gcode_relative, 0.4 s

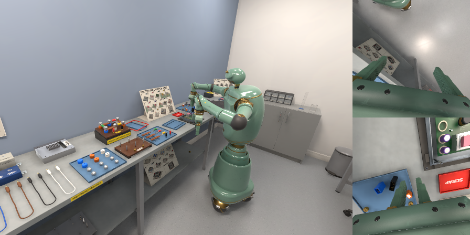R 454 -339 100, 1 0 -100, 54 84 1, 23. L 433 331 123, 1 0 -100, -1 100 0, 110. Base. Camera 535 1407 627, 4 -93 -37, -100 -7 7

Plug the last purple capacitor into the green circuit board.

T1 G91 G1 X7.5 Y-113.0 Z0.1 A0.0 B0.1 C0.6 S23.3
